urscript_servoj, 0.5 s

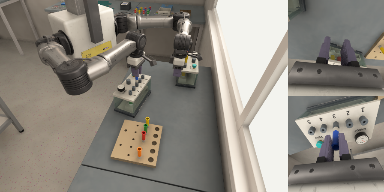R joints 97 16 -86 114 -82 93 -97, 386 20 212, 0 0 -100, 28 -96 0, 15. L joints 94 43 -89 104 94 -93 -90, 520 196 188, 0 0 -100, 48 -88 0, 26. Torso joints 321. Base. Camera 928 -518 739, -50 55 -67, 74 68 1
servoj([1.6933, 0.2721, -1.5032, 1.9924, -1.4231, 1.6176, -1.6997]) # right
rq_move(214) # right
servoj([1.6424, 0.7469, -1.5502, 1.8088, 1.6398, -1.6239, -1.5726]) # left
rq_move(183) # left
set_torso([0.321])
set_base([0.000, 0.000, 0.0000])

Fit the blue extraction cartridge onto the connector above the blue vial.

servoj([1.6729, 0.2722, -1.5041, 1.9969, -1.4436, 1.6191, -1.8603]) # right
rq_move(223) # right
